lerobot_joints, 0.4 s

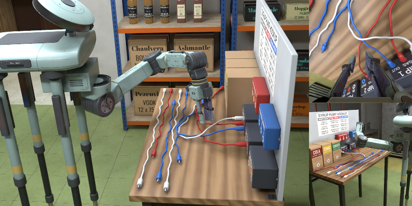R joints -52 102 69 111 -106 -93 -14, 686 -80 126, 14 -16 -98, 76 65 0, 27. Torso joints 608. Base. Camera 581 -1541 889, -6 90 -42, 100 5 -5
{"j1.pos": -51.7, "j2.pos": 101.8, "j3.pos": 69.0, "j4.pos": 110.7, "j5.pos": -105.9, "j6.pos": -92.9, "j7.pos": -13.6, "grip.pos": 22, "t1.pos": 608.1, "forward.pos": 0.0, "left.pos": 0.0, "turn_left.pos": 0.0}

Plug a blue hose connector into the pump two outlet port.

{"j1.pos": -47.8, "j2.pos": 101.0, "j3.pos": 66.6, "j4.pos": 116.0, "j5.pos": -109.6, "j6.pos": -93.6, "j7.pos": -6.7, "grip.pos": 22, "t1.pos": 608.4, "forward.pos": 0.0, "left.pos": 0.0, "turn_left.pos": 0.0}
